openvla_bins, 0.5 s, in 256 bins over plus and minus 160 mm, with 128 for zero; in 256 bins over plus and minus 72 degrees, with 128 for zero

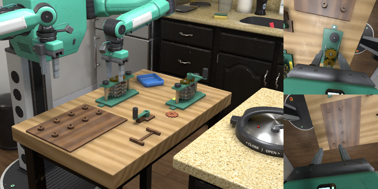R -327 -78 1417, -1 92 39, 80 24 -55, 53. L -112 -73 1668, -2 92 39, -80 -25 55, 53. Base. Camera 699, 1 -92 -40

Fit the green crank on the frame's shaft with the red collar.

128 128 128 128 128 128 122 132 113 114 128 128 128 122 128 128 128
